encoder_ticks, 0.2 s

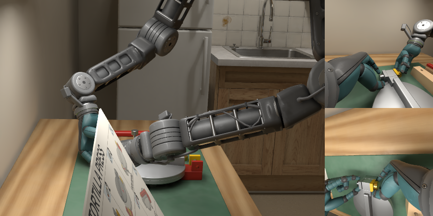R joints 14 21 -39 75 67 -68 69, 394 -39 47, -45 85 -28, 35 -12 -93, 19, tips 15 23 124, 16 70 126, 6 44 66, -10 42 59. L joints -1 25 -36 86 79 -25 -18, 412 37 49, -11 -67 -74, -94 31 -14, 14, tips 16 -26 124, 16 -68 125, 6 -44 65, -10 -42 59. Torso joints 679. Base. Camera 742 1114 496, -38 -89 -25, -92 38 4
2207,2292,1603,2897,2808,1272,2833,19,15,23,124,16,70,126,6,44,66,-10,42,59,2035,2333,1643,3026,2942,1764,1839,14,16,-26,124,16,-68,125,6,-44,65,-10,-42,59,679,0,0,2048

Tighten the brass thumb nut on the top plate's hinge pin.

2204,2294,1602,2903,2803,1278,2834,20,16,23,124,15,72,125,6,44,72,-10,40,65,2038,2334,1642,3027,2928,1759,1859,15,16,-26,124,15,-69,125,6,-43,72,-10,-40,64,679,0,0,2048
